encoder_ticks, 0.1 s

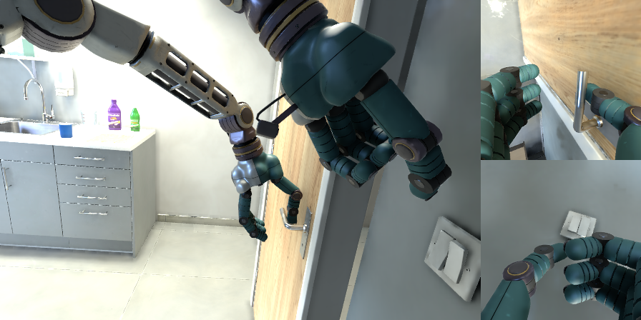R joints 52 -20 9 144 -81 52 4, 156 -696 1311, -23 -69 -68, 94 2 -34, 0, tips 0 0 232, 37 18 173, 0 18 173, -37 18 173. L joints -47 84 0 51 6 40 133, 592 -617 996, 0 -43 -90, 0 -90 43, 72, tips 0 52 232, 37 -49 235, 0 -49 235, -37 -49 235. Torso joints 228. Camera -165 -450 1415, 96 -5 -29, -3 -100 9
2640,1816,2146,3682,1125,2637,2097,0,0,0,232,37,18,173,0,18,173,-37,18,173,1510,3005,2044,2634,2119,2506,3559,72,0,52,232,37,-49,235,0,-49,235,-37,-49,235,228

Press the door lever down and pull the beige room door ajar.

2618,1755,2128,3648,1229,2637,1993,0,0,-1,232,37,18,173,0,19,174,-37,18,173,1516,3024,2045,2639,2122,2475,3550,72,0,52,232,37,-48,235,0,-48,235,-37,-48,235,228
